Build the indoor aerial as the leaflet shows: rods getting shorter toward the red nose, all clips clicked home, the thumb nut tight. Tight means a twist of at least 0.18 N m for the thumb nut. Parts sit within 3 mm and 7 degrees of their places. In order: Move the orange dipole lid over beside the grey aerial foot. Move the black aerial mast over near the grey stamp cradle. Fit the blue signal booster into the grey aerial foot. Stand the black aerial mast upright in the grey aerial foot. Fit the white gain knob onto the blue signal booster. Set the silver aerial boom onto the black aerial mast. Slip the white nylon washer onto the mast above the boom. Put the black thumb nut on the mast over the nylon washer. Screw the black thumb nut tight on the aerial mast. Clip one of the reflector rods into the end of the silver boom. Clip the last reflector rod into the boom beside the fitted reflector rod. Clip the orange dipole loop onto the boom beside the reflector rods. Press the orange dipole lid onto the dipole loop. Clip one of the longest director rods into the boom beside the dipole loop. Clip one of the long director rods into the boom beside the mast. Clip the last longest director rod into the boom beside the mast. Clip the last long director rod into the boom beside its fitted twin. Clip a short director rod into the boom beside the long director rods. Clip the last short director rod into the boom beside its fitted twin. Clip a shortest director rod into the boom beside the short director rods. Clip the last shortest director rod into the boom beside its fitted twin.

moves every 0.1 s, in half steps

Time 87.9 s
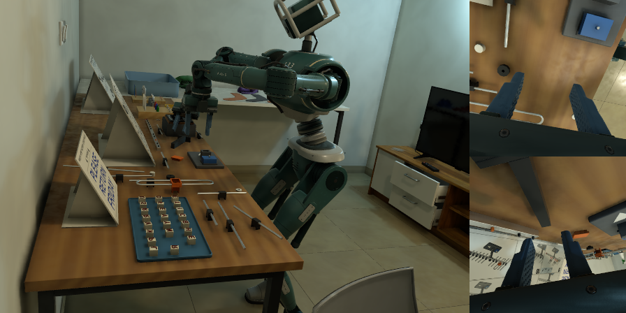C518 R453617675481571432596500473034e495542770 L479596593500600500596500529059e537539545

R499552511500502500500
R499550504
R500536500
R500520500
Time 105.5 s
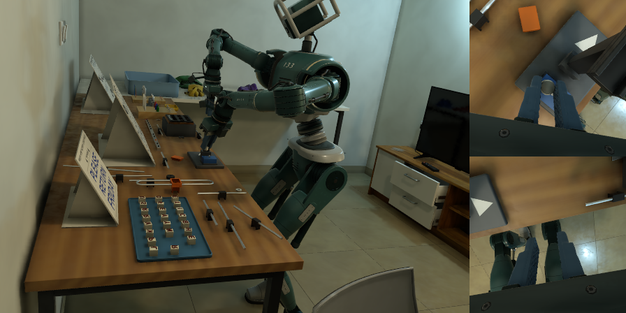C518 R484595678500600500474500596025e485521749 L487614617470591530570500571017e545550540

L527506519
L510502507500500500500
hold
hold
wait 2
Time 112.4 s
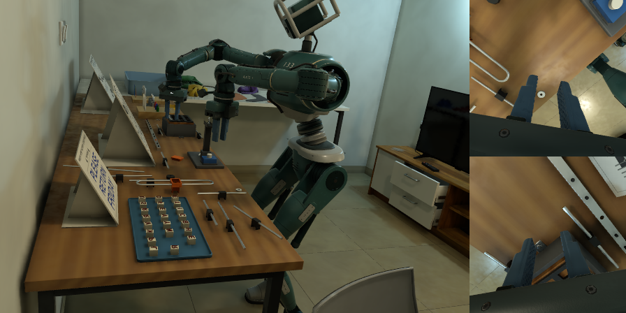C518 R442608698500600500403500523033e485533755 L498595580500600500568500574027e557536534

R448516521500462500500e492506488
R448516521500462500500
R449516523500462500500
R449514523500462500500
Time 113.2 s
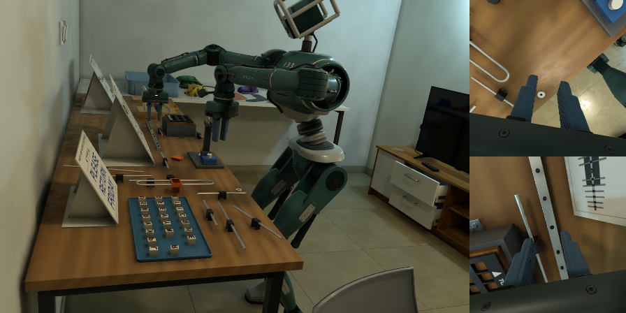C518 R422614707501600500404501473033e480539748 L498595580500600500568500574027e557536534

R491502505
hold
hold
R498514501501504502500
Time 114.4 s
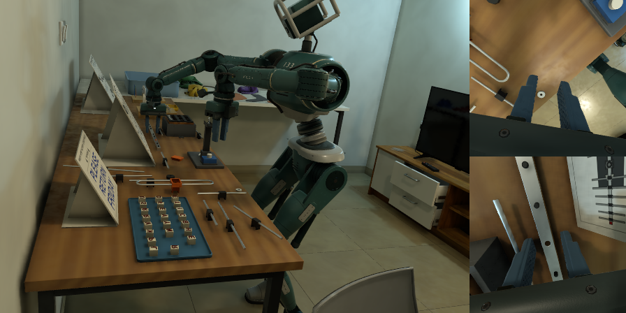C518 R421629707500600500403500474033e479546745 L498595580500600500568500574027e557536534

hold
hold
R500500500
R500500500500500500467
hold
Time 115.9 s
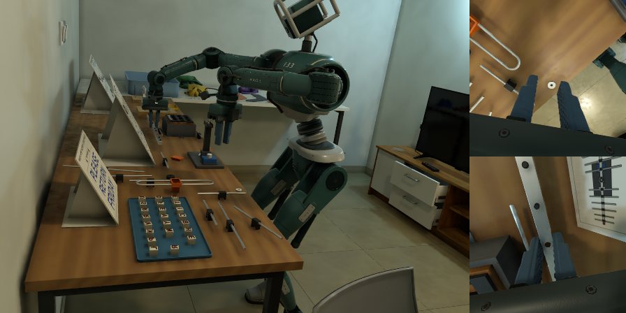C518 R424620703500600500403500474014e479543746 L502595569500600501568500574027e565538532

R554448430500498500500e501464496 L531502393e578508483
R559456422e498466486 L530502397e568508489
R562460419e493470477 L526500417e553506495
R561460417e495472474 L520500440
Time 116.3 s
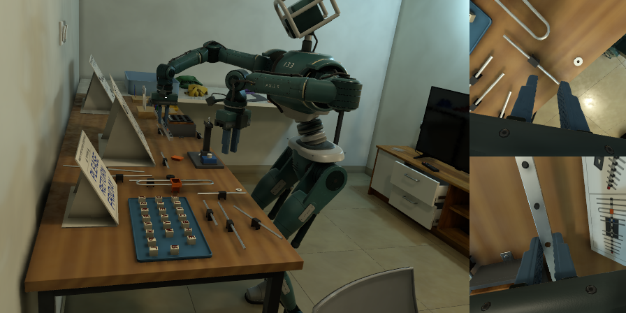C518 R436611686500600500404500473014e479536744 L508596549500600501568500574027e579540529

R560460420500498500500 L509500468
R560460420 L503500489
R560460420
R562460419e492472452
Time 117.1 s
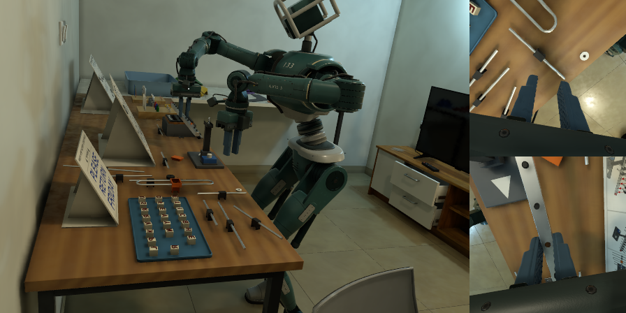C518 R461594652499600501404500472014e476525725 L509596547500600500568500574027e581540529

R562460419499498498500e503474432
R562460419e508470429
R560460420500498500500
R557462423
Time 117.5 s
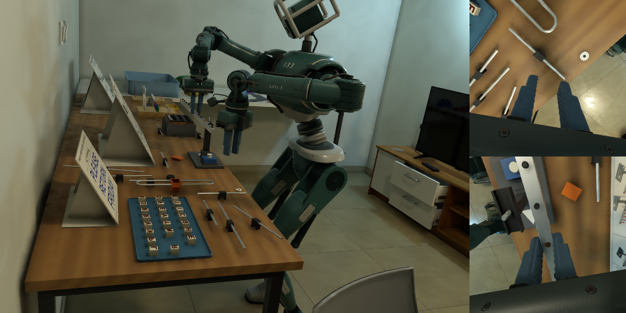C518 R474585635500600501404500471014e478519710 L509596547500600500568500574027e581540529

R547470438
R533478457
R517488478
R506496492
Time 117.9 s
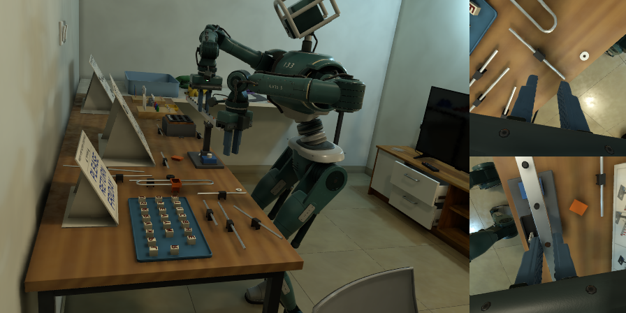C518 R480581627500600501404500471014e480517701 L509596547500600500568500574027e581540529

hold
hold
R514500511500502500500
R527502519498506499500e500488521
R529506521498506499500
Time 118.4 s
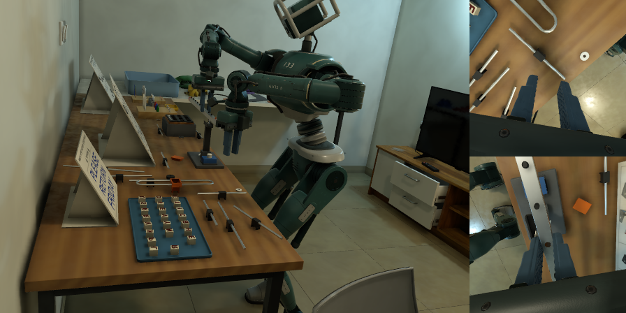C518 R483582629500600500404500472014e480517703 L509596547500600500568500574027e581540529

R522510517
R513510509500502500500
R505508503
R500506500
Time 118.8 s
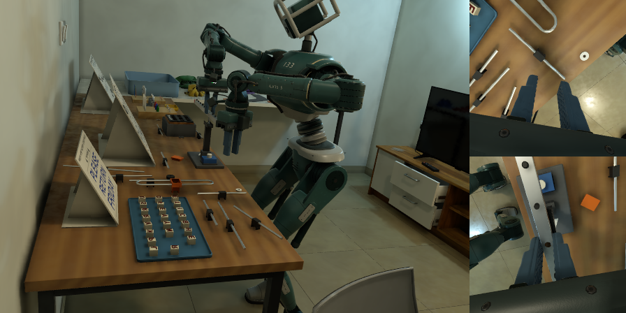C518 R486584631500600499403500474014e479516704 L509596547500600500568500574027e581540529

R498508499
R499508498
R500508500
hold
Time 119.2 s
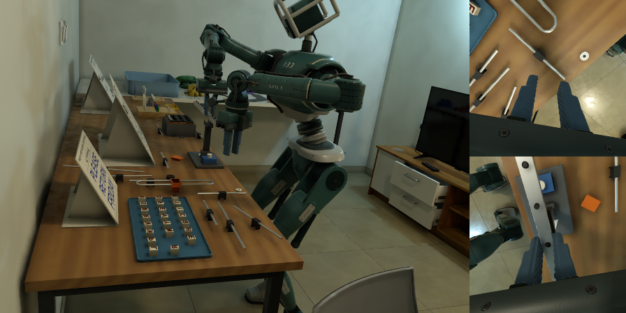C518 R486585631500600499403500474014e479517704 L509596547500600500568500574027e581540529

hold
R500500500
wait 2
R502504499499500502500
R502510501497500505500
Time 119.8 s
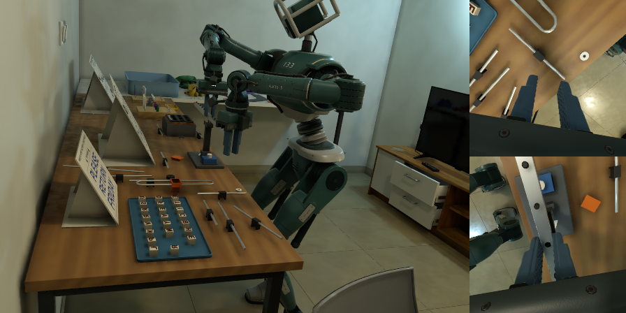C518 R486586631499600499403499474014e479517704 L509596547500600500568500574027e581540529

R502514501498500507500
R501512502498500507500
R502510499499500504500
R502508499
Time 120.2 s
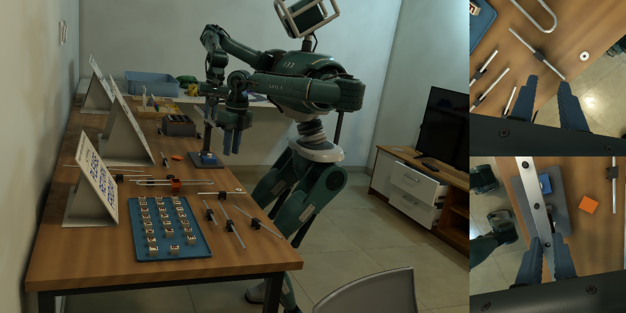C518 R486589631495600498403495474014e479517704 L509596547500600500568500574027e581540529

R500506500
R501506502
R500506500501500496500
R500506500502500493500
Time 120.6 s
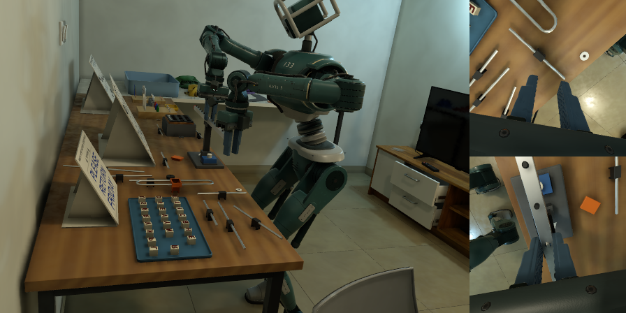C518 R486590631497600498403497474014e479518704 L509596547500600500568500574027e581540529

R500506500502500493500
R498504499503500495500
R498504499
R500502500499500498500
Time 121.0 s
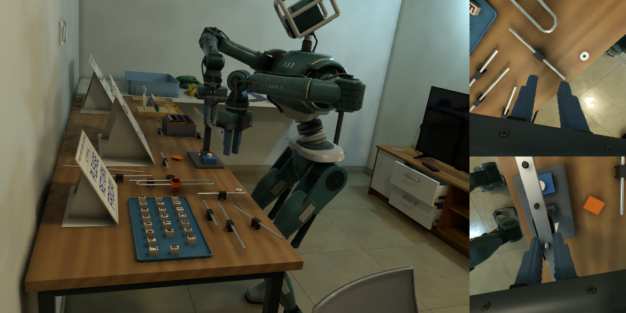C518 R486591631501600500403500474014e478520703 L509596547500600500568500574027e581540529

R500502500
R500500500
hold
hold
R500500500500500500510
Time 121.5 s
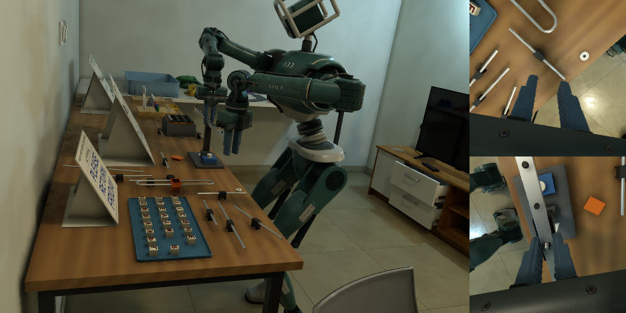C518 R486591631501600499403501474014e478520704 L509596547500600500568500574027e581540529

R500500500500500500509
hold
hold
hold
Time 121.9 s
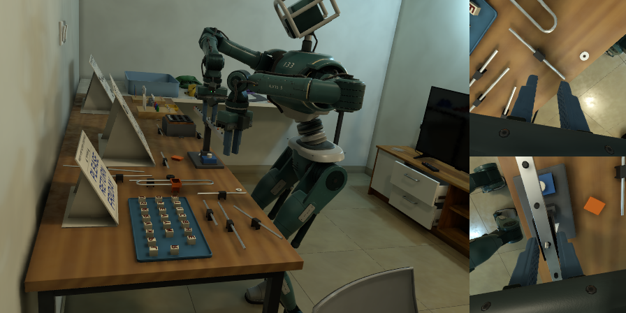C518 R486591631501600499403501474023e478520704 L509596547500600500568500574027e581540529

hold
R500478500 L505514511
R495460504e508476506 L512530526500500500511
R469460522 L521550544
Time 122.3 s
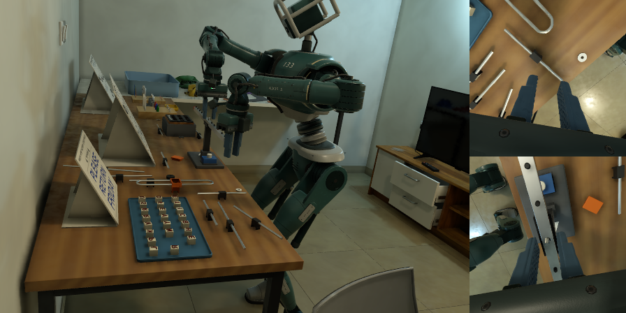C518 R485587631501600499403501474023e479518704 L510599549500600500568500574029e582541529

R439478541 L526562555
R420500553 L528568561
R417518558502500501500 L528566559
R417524558e493520546 L522552548
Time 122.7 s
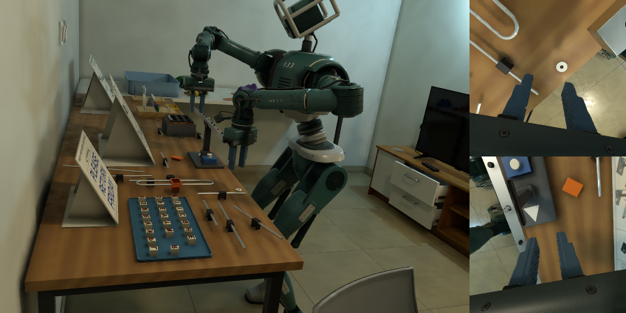C518 R471586642501600499403501474023e477520715 L515612561500600500568500574038e582544529

R414524556e496516543 L516536533
R414524556 L509518518
R416526556
R416524556 L500500500
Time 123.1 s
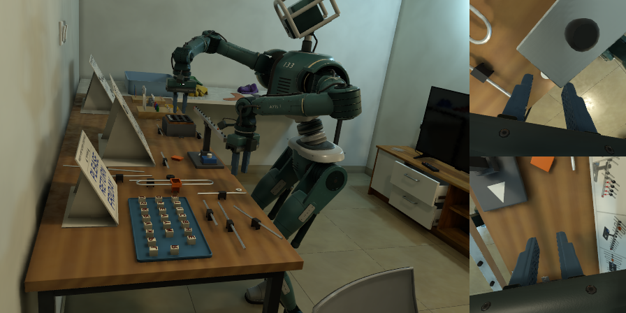C518 R453591654500600500403500474023e476525723 L517617566500600500568501574038e581545529

R420524555
R436518544
R455512532
R477506515e500498500
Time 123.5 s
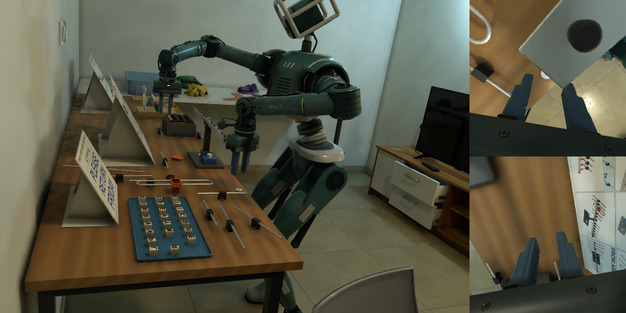C518 R440595663500600499403500474023e476529727 L517617565500600500568500574038e581545529

Re501492498
hold
hold
L505512496
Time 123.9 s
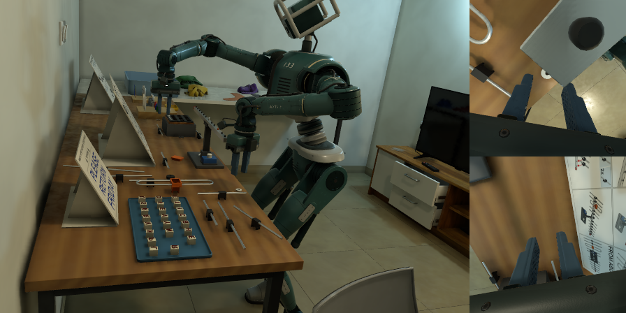C518 R439596664500600500403500474023e476528727 L517617565500600500568500574038e581545529

L510526491
L510542493
L505550496
R498500501 L502546499
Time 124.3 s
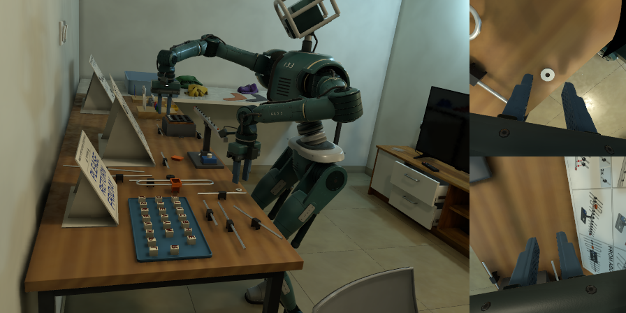C518 R439596664500600500403500474023e476528727 L519625564500600500568500574038e581547529

L500536500
L500526500e488502501
L500518500e492498500
L498508501
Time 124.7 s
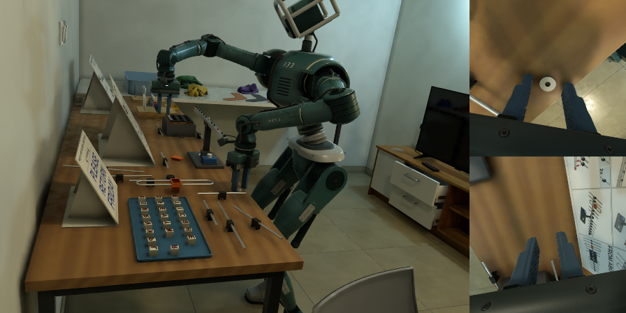C518 R439596664500600500403500474023e476528727 L519631564500600499568500574038e579548529

hold
L500502500
L500500500500500500462
L500500500
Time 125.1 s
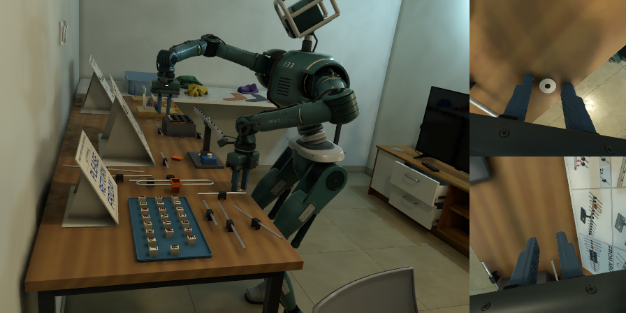C518 R439596664500600500403500474023e476528727 L519631564500600499568500574031e579548529

hold
hold
hold
hold
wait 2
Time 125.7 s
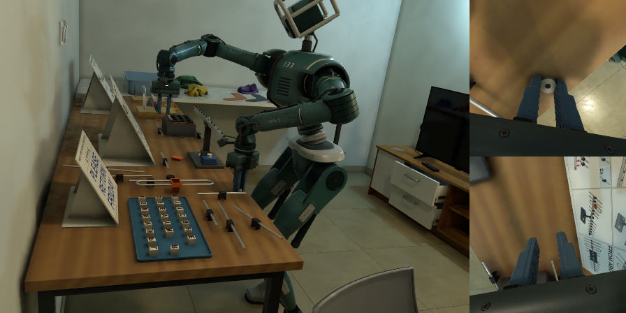C518 R439596664500600500403500474023e476528727 L519631564500600499568501574018e579548529

L500476500
L499448502500498500500
L492418515500494500500
L485402527500488500500
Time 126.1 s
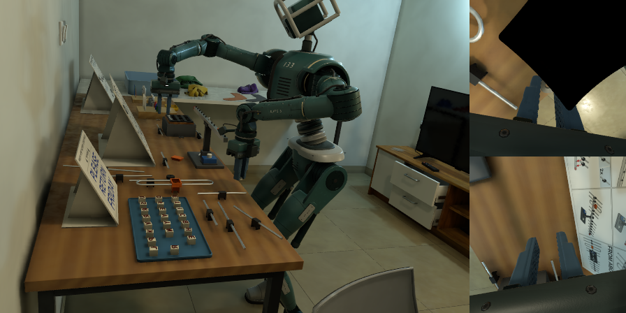C518 R439596664500600500403500474023e476528727 L518619566499600500565501576018e580546529

L478396540500482500500
L475400549501478498500e457468504
L472402554501478498500e448458507
L468404555502476499500
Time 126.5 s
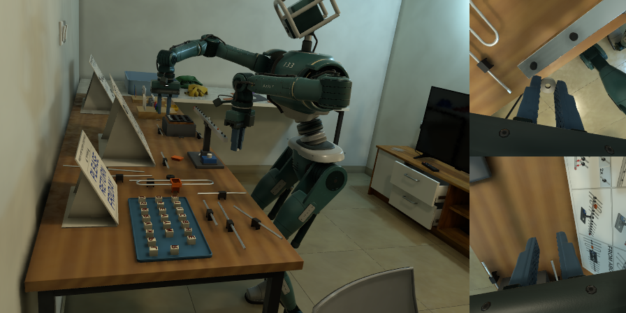C518 R439596664500600500403500474023e476528727 L512598576500600500553500585018e573539530

L465420565502472499500
L460440576502468499500
R500500500 L454464586500464500500
L452480591502462499500
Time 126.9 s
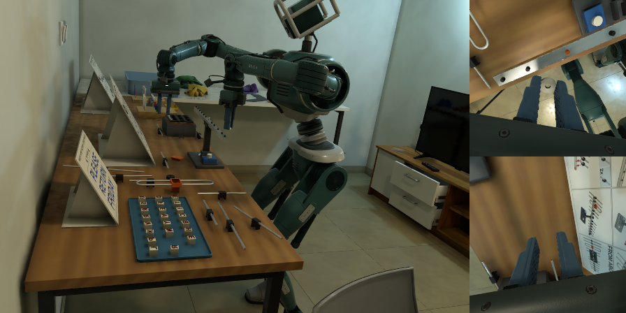C518 R439596664500600500403500474023e476528727 L504586593500600499531501595018e556532535

L452490593502460499500e407472552
L452494593502460499500
L452492593500460500500
L452492593502460499500
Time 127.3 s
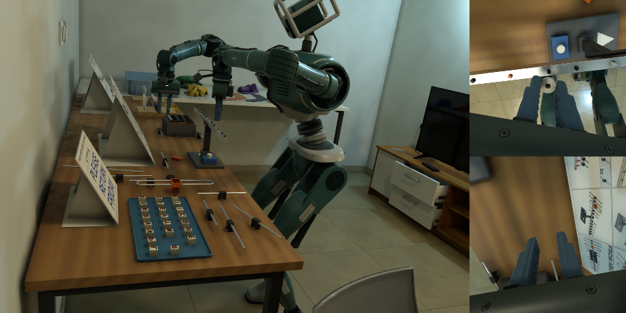C518 R439596664500600500403500474023e476528727 L494584612500600499503501600018e536527548

L452492591502460501500
L453494589502460501500e438486574
L461498574500468500500e453486566
L473504552500478500500e468490549
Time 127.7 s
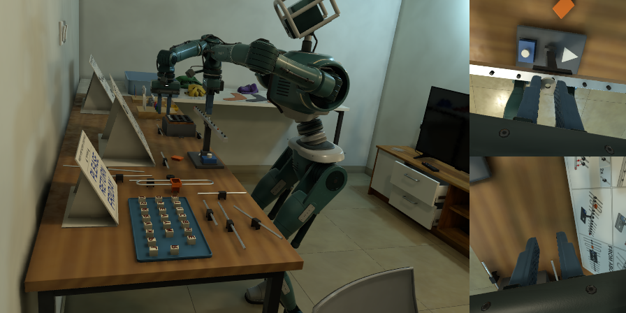C518 R439596664500600500403500474023e476528727 L485583629500600499477501597018e523524563

L486504525501488502500e484500523
L494502508e495502506
L500500500
hold
hold
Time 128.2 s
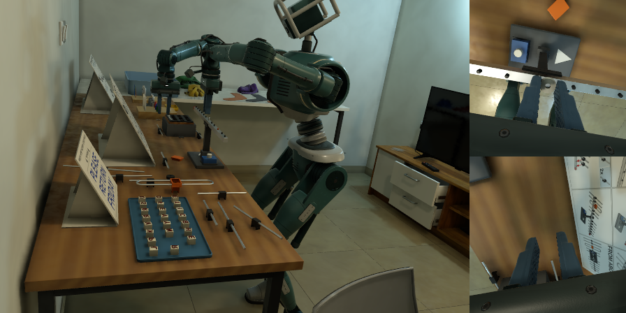C518 R439596664500600500403500474023e476528727 L483584631499600500474500597018e521524566

hold
L508502498499496498500
L515506494498494499500
L517510493498496499500
L511512495498496499500
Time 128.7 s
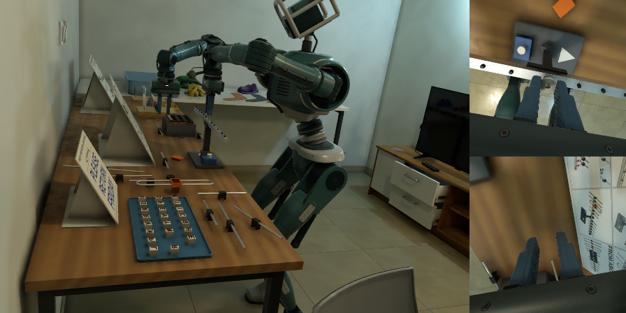C518 R439596664500600500403500474023e476528727 L486585630500600498471501596018e522524565

L504512499
L500510500
L500508500
L500506500
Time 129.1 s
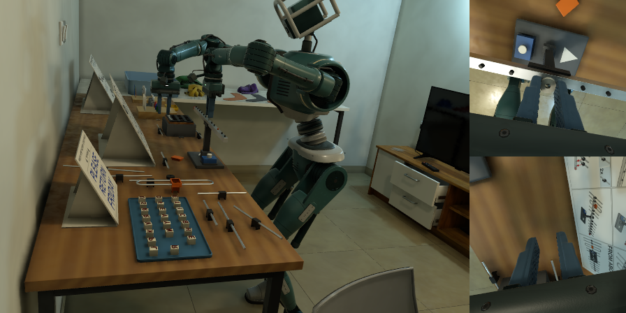C518 R439596664500600500403500474023e476528727 L486587630501600498470502595018e522525565

L498504501
hold
L498502499
hold
hold
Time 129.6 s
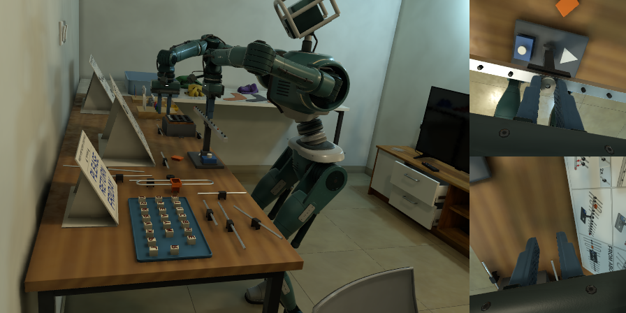C518 R439596664500600500403500474023e476528727 L486588630501600498470502595018e521526565

L500502500
L500504500
L500504500
hold
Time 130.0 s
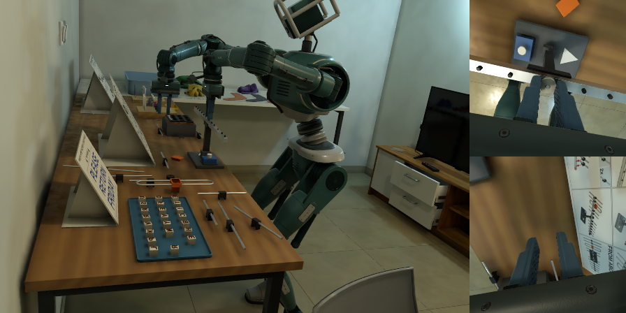C518 R439596664500600500403500474023e476528727 L486588630501600498470502595018e521526565

hold
L500504500
L500506500
L500508500
L500508500
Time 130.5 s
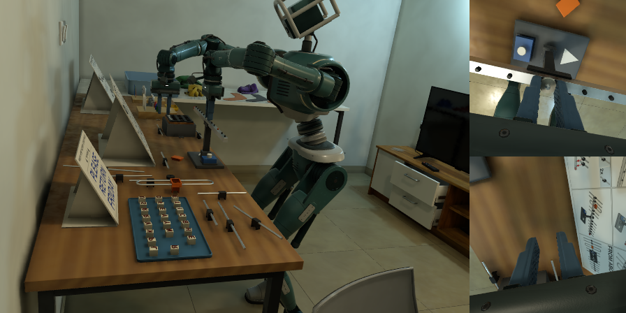C518 R439596664500600500403500474023e476528727 L486589630501600498470502595018e521526565

L500506500
L500504500
hold
hold
L500502500500500500510
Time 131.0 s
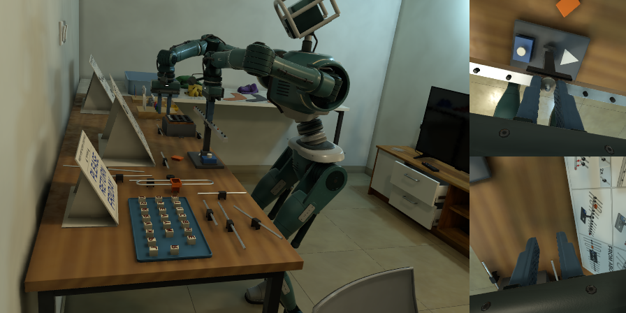C518 R439596664500600500403500474023e476528727 L486590629500600498470502595018e521527565

hold
hold
hold
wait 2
L499480498
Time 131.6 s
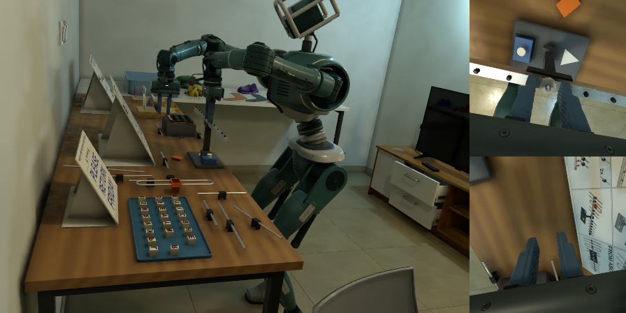C518 R439596664500600500403500474023e476528727 L486590629500600498470502595028e521527565

L495464491500500500517
L481472462
L468496432
L461524418e526516459
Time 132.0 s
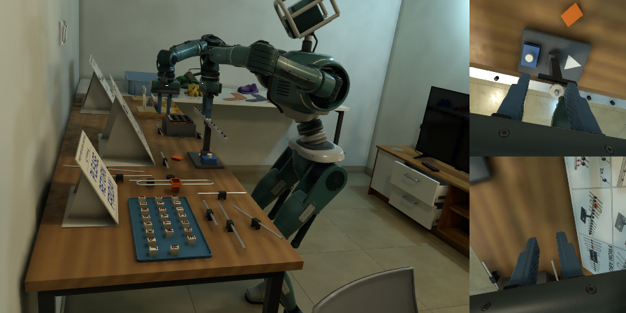C518 R439596664500600500403500474023e476528727 L484585624500600498470502595045e524526561

L461544418e521524465
L462554419501500502500e520530467
L461556418
L461556418
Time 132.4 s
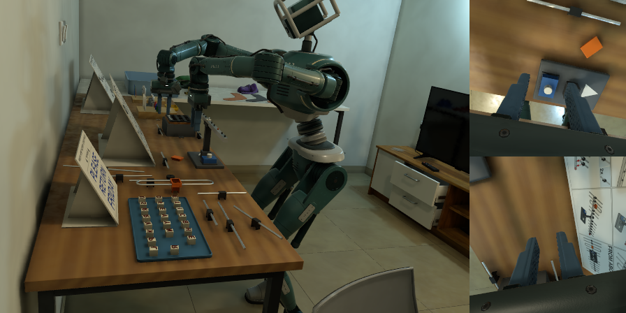C518 R439596664500600500403500474023e476528727 L475596605500600499470501595045e528532554

L461556418500500500500
L462554419
L464554419
L464554419
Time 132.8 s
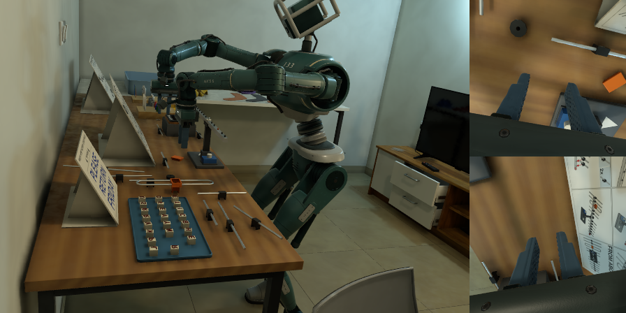C518 R439596664500600500403500474023e476528727 L468606590501600499470501595045e530539551

L465552423e501528498
L472542439e495522504
L479530458501500502500e497514503
L489514478
